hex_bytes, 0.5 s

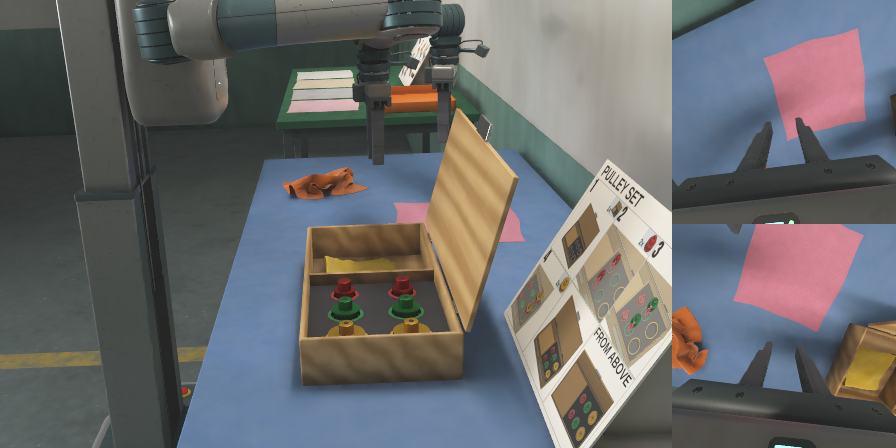R 70 416 1609, 0 100 0, 14 0 -99, 43. L 235 407 1746, -1 100 0, -21 0 -98, 43. Base. Camera 1379, -1 33 94, 100 4 0

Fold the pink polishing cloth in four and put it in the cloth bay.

97E76A9F17F87F0A1BA93B6FAB0A5D8027FF718A91800800800
